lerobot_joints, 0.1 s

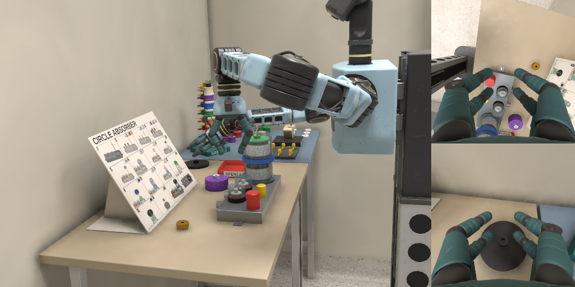R joints 39 52 -45 85 -138 33 -67, 681 -321 70, 84 14 -53, 16 -99 0, 34, tips 19 -25 131, 19 25 131, -19 25 131, -19 -25 131. L joints 128 66 -109 126 -71 100 70, 364 257 228, -3 11 -99, 98 22 0, 33, tips 19 25 131, 19 -24 131, -19 -25 131, -19 25 131. Torso joints 700. Base. Camera 69 1327 506, 29 -93 -23, -96 -29 -5
{"right_j1.pos": 39.5, "right_j2.pos": 51.9, "right_j3.pos": -45.2, "right_j4.pos": 85.1, "right_j5.pos": -138.4, "right_j6.pos": 32.6, "right_j7.pos": -66.6, "right_grip.pos": 30, "right_thumb_x.pos": 18.8, "right_thumb_y.pos": -24.8, "right_thumb_z.pos": 131.5, "right_index_x.pos": 18.6, "right_index_y.pos": 25.0, "right_index_z.pos": 131.1, "right_middle_x.pos": -18.6, "right_middle_y.pos": 25.2, "right_middle_z.pos": 131.0, "right_ring_x.pos": -18.6, "right_ring_y.pos": -25.0, "right_ring_z.pos": 131.0, "left_j1.pos": 128.2, "left_j2.pos": 66.1, "left_j3.pos": -109.5, "left_j4.pos": 125.5, "left_j5.pos": -70.9, "left_j6.pos": 100.1, "left_j7.pos": 70.2, "left_grip.pos": 30, "left_thumb_x.pos": 18.5, "left_thumb_y.pos": 25.2, "left_thumb_z.pos": 131.4, "left_index_x.pos": 18.6, "left_index_y.pos": -24.2, "left_index_z.pos": 131.3, "left_middle_x.pos": -18.6, "left_middle_y.pos": -24.6, "left_middle_z.pos": 131.2, "left_ring_x.pos": -18.6, "left_ring_y.pos": 24.8, "left_ring_z.pos": 131.2, "t1.pos": 699.9, "forward.pos": 0.0, "left.pos": 0.0, "turn_left.pos": 0.0}

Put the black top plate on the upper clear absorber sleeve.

{"right_j1.pos": 39.5, "right_j2.pos": 51.9, "right_j3.pos": -45.1, "right_j4.pos": 85.1, "right_j5.pos": -138.4, "right_j6.pos": 32.6, "right_j7.pos": -66.5, "right_grip.pos": 30, "right_thumb_x.pos": 18.8, "right_thumb_y.pos": -25.1, "right_thumb_z.pos": 131.5, "right_index_x.pos": 18.6, "right_index_y.pos": 25.1, "right_index_z.pos": 131.0, "right_middle_x.pos": -18.6, "right_middle_y.pos": 24.9, "right_middle_z.pos": 131.2, "right_ring_x.pos": -18.6, "right_ring_y.pos": -24.9, "right_ring_z.pos": 130.9, "left_j1.pos": 128.4, "left_j2.pos": 74.4, "left_j3.pos": -110.0, "left_j4.pos": 126.2, "left_j5.pos": -72.8, "left_j6.pos": 100.0, "left_j7.pos": 73.9, "left_grip.pos": 30, "left_thumb_x.pos": 18.5, "left_thumb_y.pos": 25.8, "left_thumb_z.pos": 131.4, "left_index_x.pos": 18.6, "left_index_y.pos": -24.1, "left_index_z.pos": 131.3, "left_middle_x.pos": -18.6, "left_middle_y.pos": -24.7, "left_middle_z.pos": 131.2, "left_ring_x.pos": -18.6, "left_ring_y.pos": 24.4, "left_ring_z.pos": 131.1, "t1.pos": 699.9, "forward.pos": 0.0, "left.pos": 0.0, "turn_left.pos": 0.0}
